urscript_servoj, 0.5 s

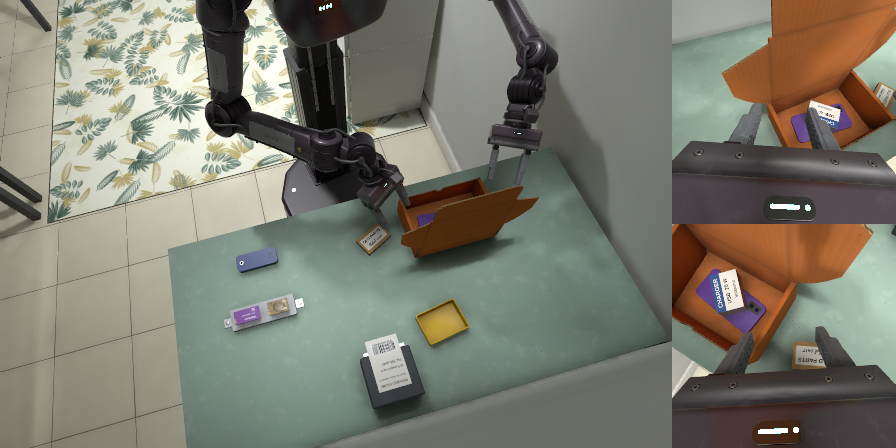R joints 8 21 -34 104 -31 -62 -133, 495 -37 121, 49 23 -84, 42 -91 0, 76. L joints 3 49 -13 101 -41 -10 -137, 553 229 179, 62 -50 -60, -64 -77 -1, 54. Torso joints 836. Base. Camera 889 -330 1070, -41 14 -90, 43 90 -6
servoj([0.1481, 0.3633, -0.6006, 1.8179, -0.5381, -1.0870, -2.3144]) # right
rq_move(80) # right
servoj([0.0460, 0.8546, -0.2283, 1.7600, -0.7186, -0.1756, -2.3855]) # left
rq_move(129) # left
set_torso([0.836])
set_base([0.000, 0.000, 0.0000])

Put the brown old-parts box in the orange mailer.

servoj([0.0009, 0.5874, -0.6548, 1.9156, -0.2484, -0.9634, -2.3259]) # right
rq_move(0) # right
servoj([0.0480, 0.8541, -0.2290, 1.7574, -0.7194, -0.1750, -2.3859]) # left
set_base([0.000, 0.000, -0.0003])
